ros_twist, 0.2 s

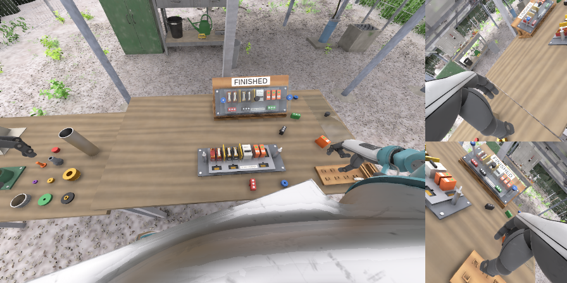R 187 -529 104, 0 1 -100, 99 -13 0, 35, tips 15 13 125, 15 81 126, 6 43 74. L 388 400 263, 1 0 -100, -87 50 -1, 66, tips 15 -6 124, 21 -88 125, 4 -87 125. Base. Head -18 57. Camera 110 -22 587, 52 -17 -84, -31 -95 0

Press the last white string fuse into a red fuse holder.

right_twist: {linear: {x: -0.064, y: -0.086, z: -0.005}, angular: {x: 0.01, y: -0.01, z: -1.30}}
right_gripper: {position: 0.034}
right_thumb: {thumb_x: 0.000, thumb_y: 0.000, thumb_z: 0.000}
right_index: {index_x: 0.000, index_y: 0.000, index_z: 0.000}
right_middle: {middle_x: 0.000, middle_y: 0.000, middle_z: 0.000}
left_twist: {linear: {x: 0.000, y: 0.000, z: 0.000}, angular: {x: 0.00, y: 0.00, z: 0.00}}
left_gripper: {position: 0.066}
left_thumb: {thumb_x: 0.000, thumb_y: 0.000, thumb_z: 0.000}
left_index: {index_x: 0.000, index_y: 0.000, index_z: 0.000}
left_middle: {middle_x: 0.000, middle_y: 0.000, middle_z: 0.000}
cmd_vel: {linear: {x: 0.000, y: 0.000}, angular: {z: 0.00}}
head: {pan: 0.00, tilt: 0.00}
